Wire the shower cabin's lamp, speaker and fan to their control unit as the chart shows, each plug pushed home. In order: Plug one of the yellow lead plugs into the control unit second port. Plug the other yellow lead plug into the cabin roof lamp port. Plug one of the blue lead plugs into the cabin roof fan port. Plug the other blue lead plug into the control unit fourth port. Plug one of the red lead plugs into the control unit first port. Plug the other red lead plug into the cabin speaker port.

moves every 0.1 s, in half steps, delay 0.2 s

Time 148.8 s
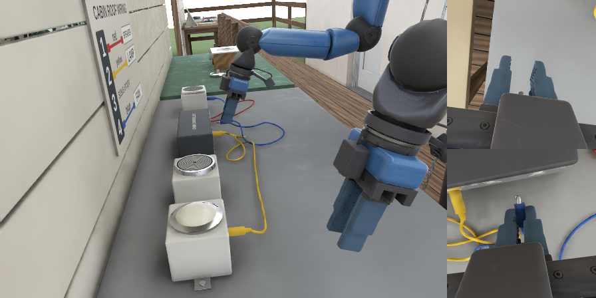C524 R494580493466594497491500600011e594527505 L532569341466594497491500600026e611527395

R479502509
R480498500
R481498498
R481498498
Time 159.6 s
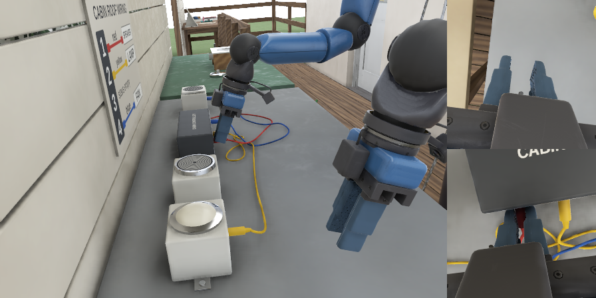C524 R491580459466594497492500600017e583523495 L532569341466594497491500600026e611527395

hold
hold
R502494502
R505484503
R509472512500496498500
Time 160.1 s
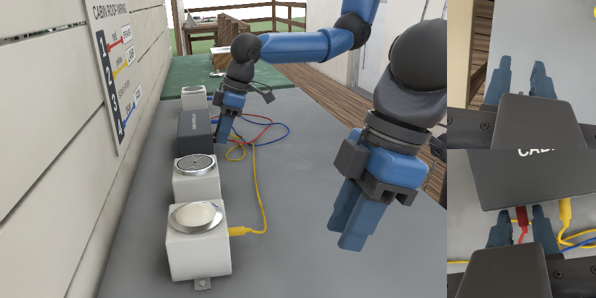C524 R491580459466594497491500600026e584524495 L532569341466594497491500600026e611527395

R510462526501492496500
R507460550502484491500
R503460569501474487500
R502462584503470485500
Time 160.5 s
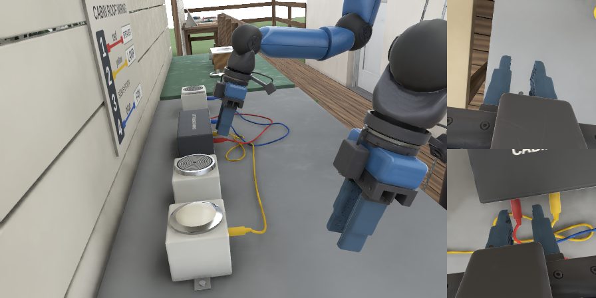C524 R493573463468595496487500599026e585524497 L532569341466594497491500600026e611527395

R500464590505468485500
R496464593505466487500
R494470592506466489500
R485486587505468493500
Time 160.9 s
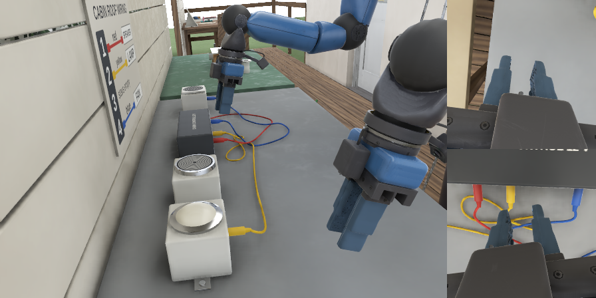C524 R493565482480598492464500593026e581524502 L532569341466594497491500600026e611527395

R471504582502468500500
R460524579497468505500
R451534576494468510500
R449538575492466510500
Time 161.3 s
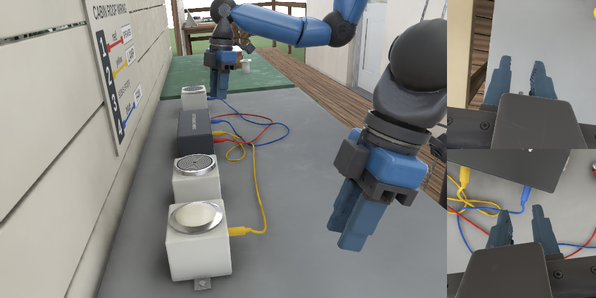C524 R489564501485598489442500581026e575521508 L532569341466594497491500600026e611527395

R451540574490466510500
R452538570490470510500
R457534565492472508500
R468524548493480506500
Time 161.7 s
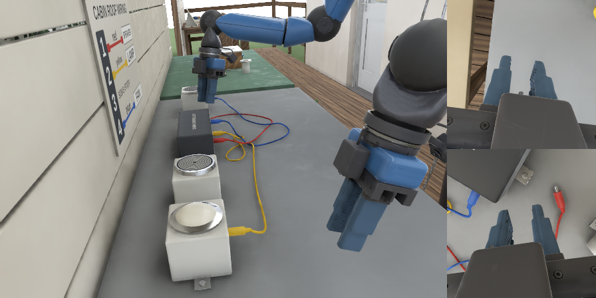C524 R478572517483596478423501564026e565516516 L532569341466594497491500600026e611527395

R480514529497488505500
R490506512498494502500
hold
hold
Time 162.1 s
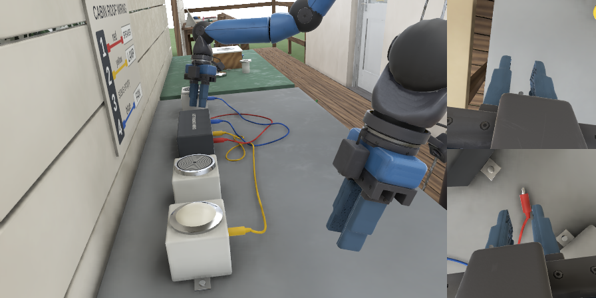C524 R472577526483594471415501552026e558511521 L532569341466594497491500600026e611527395

hold
R499518496
R496536493500500502500
R494546491
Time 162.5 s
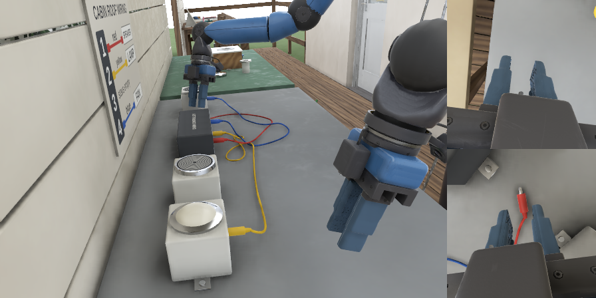C524 R471578526483594471415500552026e557511521 L532569341466594497491500600026e611527395

R495546495
R497534497
R500518498
R500506500
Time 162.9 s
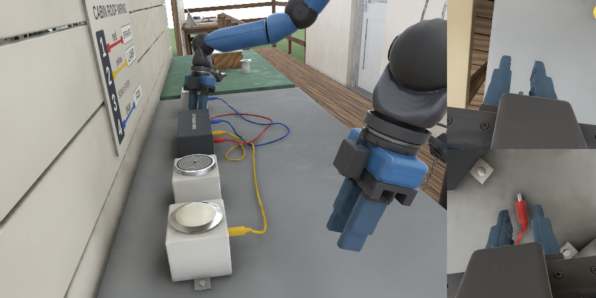C524 R471588525482594471415500552026e554509521 L532569341466594497491500600026e611527395

hold
hold
R502500500500500500473
hold
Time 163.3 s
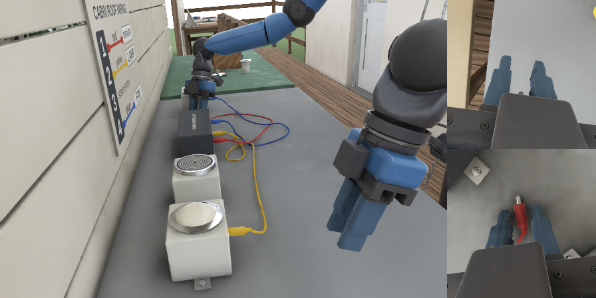C524 R470589525482594471415500552026e554509522 L532569341466594497491500600026e611527395

hold
hold
hold
hold
hold
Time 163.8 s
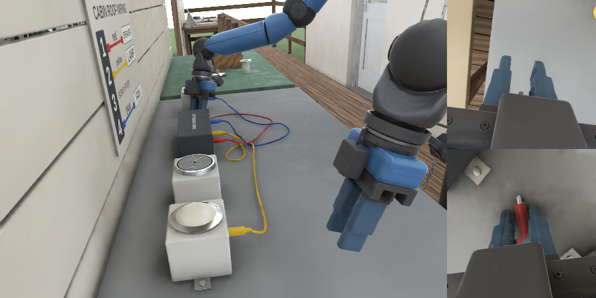C524 R470589525482594471415500552012e554509521 L532569341466594497491500600026e611527395

hold
R500490500
R502476498
R504456489500504500500
R507440476500508500500
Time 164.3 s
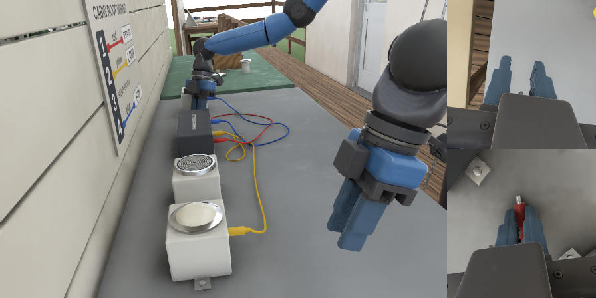C524 R470588525482594471415500552011e555510521 L532569341466594497491500600026e611527395

R512428461500514500500
R517426445500520498500
R521438430500522498500
R525454419500522500500
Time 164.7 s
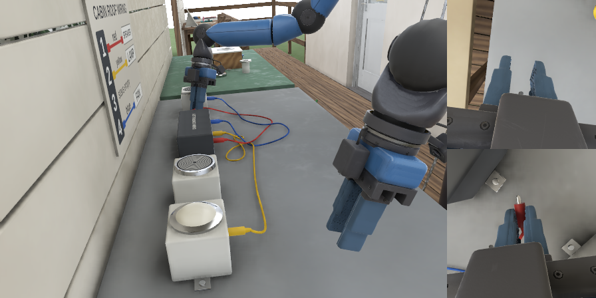C524 R472574518479594473420499559011e564516516 L532569341466594497491500600026e611527395

R527472410500522500500
R530486403498522498500
R531494399498524500500
R531496399498524500500
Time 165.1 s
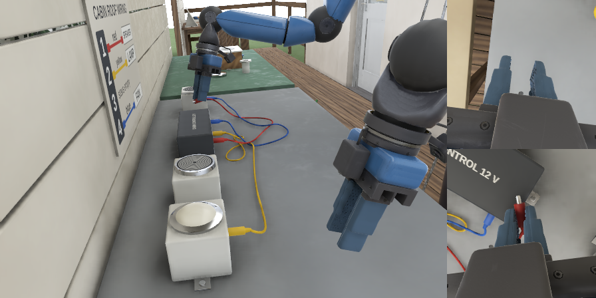C524 R478565500475594477431499572011e573521508 L532569341466594497491500600026e611527395

R531496401500522500500
R531494401500522500500
R531494399498522500500
R531496401498522500500
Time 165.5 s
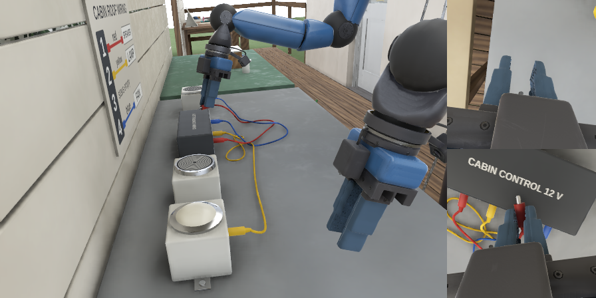C524 R485564478471594482445499583011e580523501 L532569341466594497491500600026e611527395

R529496401500522500500
R529494401500524500500
R532496403498524498500
R532502405498522498500
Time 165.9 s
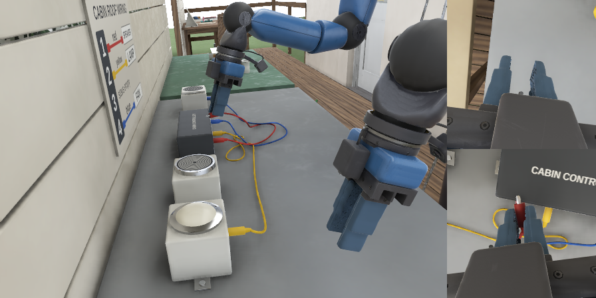C524 R491563455468594487460499592011e582523494 L532569341466594497491500600026e611527395

R529518408500522500500
R526536416500522500500
R524550425498522500500
R521556436498520500500
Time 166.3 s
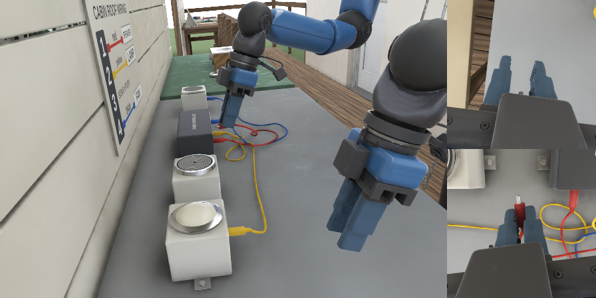C524 R498566435467594493477499597011e581521485 L532569341466594497491500600026e611527395

R516546453498514500500
R510528471500508500500
R505512487500504500500
hold
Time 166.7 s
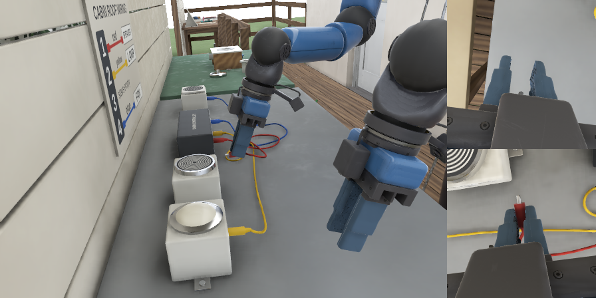C524 R502577422466594497490499600011e579519479 L532569341466594497491500600026e611527395

hold
hold
R500500500
R499500496
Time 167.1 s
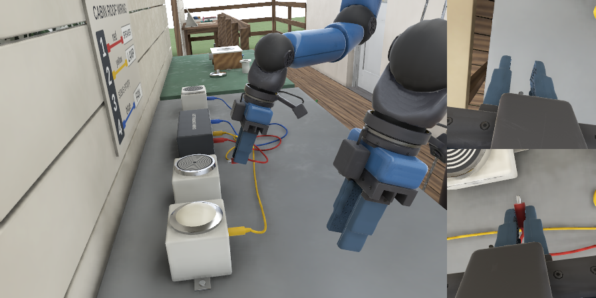C524 R502577421466594497491500600011e579518478 L532569341466594497491500600026e611527395

R500504484
R499508467
R495510450
R491510443
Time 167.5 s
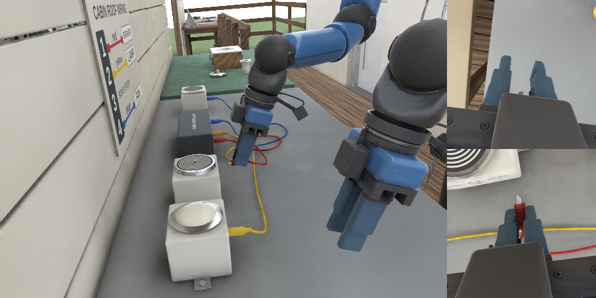C524 R502579417466594498492499600011e578517476 L532569341466594497491500600026e611527395

R485508458498500500500
R479504478
R478500493
R479498498
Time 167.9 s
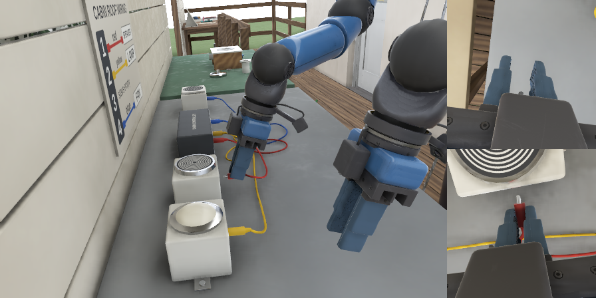C524 R498581408466594497492500600011e572511468 L532569340466594497491500600026e611527395

R479498498
R475498497
R473498498
R473498498
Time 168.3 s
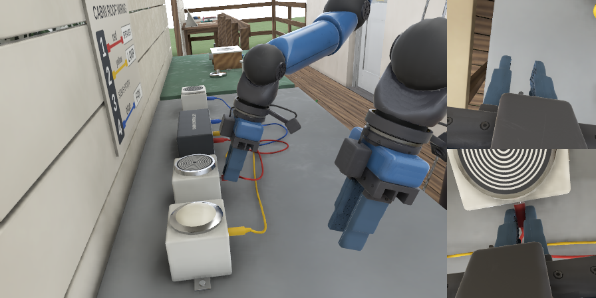C524 R496580408467594497491500600011e569508466 L533569341466594497491500600026e611527395

hold
hold
R487500499
R494500499
R498498500
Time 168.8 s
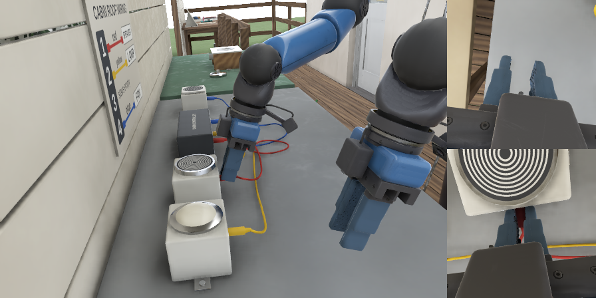C524 R495580408468595497491500600011e568508465 L533569341466594497491500600026e611527395

R500498500
hold
hold
hold
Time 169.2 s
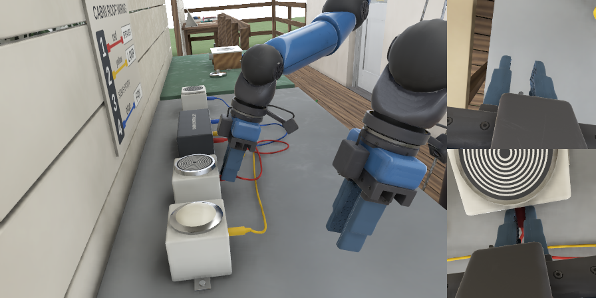C524 R495580408466594497492500600011e569509466 L532569341466594497491500600026e611527395

R500498500
hold
hold
R500500500500500500500
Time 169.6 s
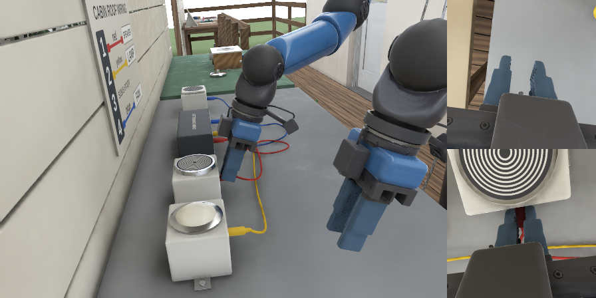C524 R495580408466594497492500600011e569509466 L532569341466594497491500600026e611527395

R500500500500500500515
hold
hold
hold
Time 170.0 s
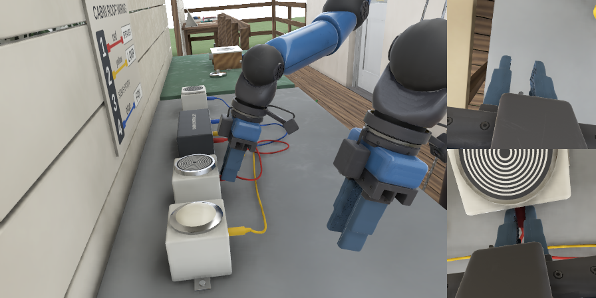C524 R495580408466594497492500600011e569509466 L532569341466594497491500600026e611527395

hold
hold
R502498502 L500498500500500500540
R504490501 L500500500500500500540
R509482502 L500500500500500500540
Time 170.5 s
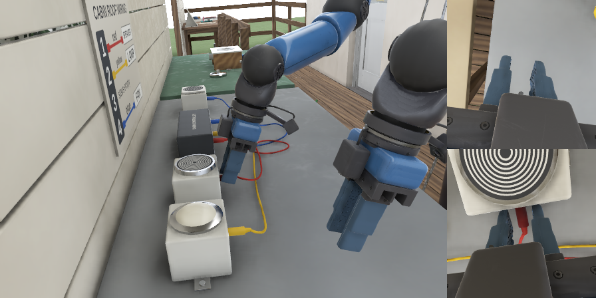C524 R495580408466594497492500600026e570509466 L532569341466594497491500600026e611527395

R524470507 L500500502500500500540
R543460517 L500498502500500500540
R566458528 L502498500500500500540
R584464539500500500540 L502498500500500500534
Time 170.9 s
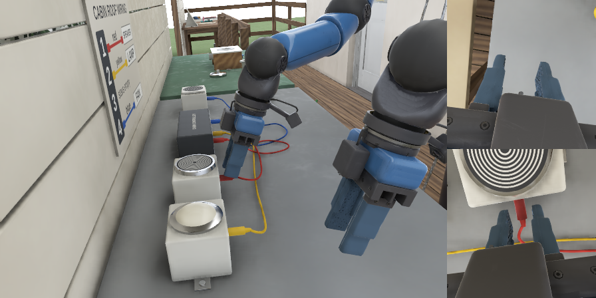C524 R499575409466594497492500600026e575513470 L532569341466594497491500600053e611527395

R590474546500500500540
R588484544502500500540
R567494532502502500540
R544500521502500500540
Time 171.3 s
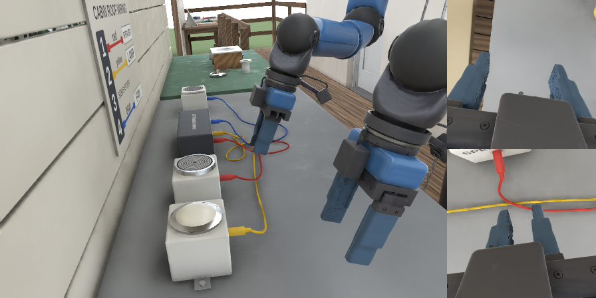C524 R517568417465594496491501600026e589522483 L532569341466594497491500600088e611527395

R521502510500500500540
R507500503500500498538
R500500500
hold
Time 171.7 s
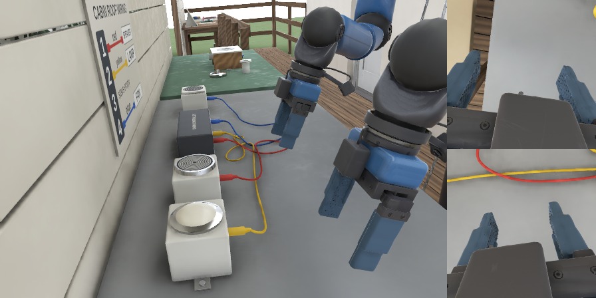C524 R525568421465594497492500600070e593524487 L532569341466594497491500600094e611527395

hold
hold
hold
hold
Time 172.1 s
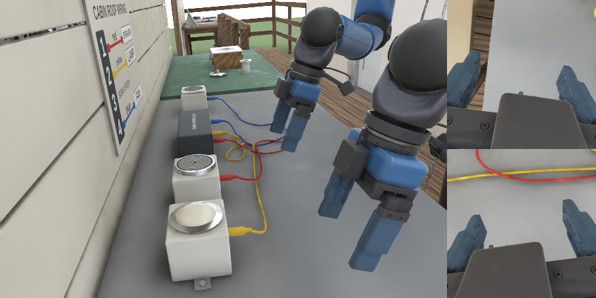C524 R525568421466594497492500600094e593524486 L532569341466594497491500600094e611527395

hold
hold
hold
hold
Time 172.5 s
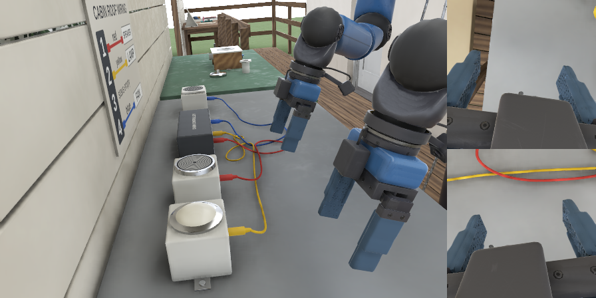C524 R525568421466594497492500600094e593524486 L532569341466594497491500600094e611527395

hold
hold
hold
hold
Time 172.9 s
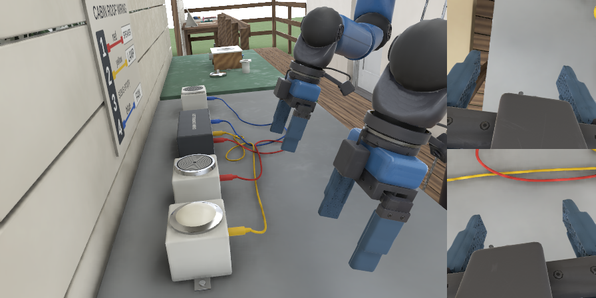C524 R525568421466594497492500600094e593524486 L532569341466594497491500600094e611527395

done
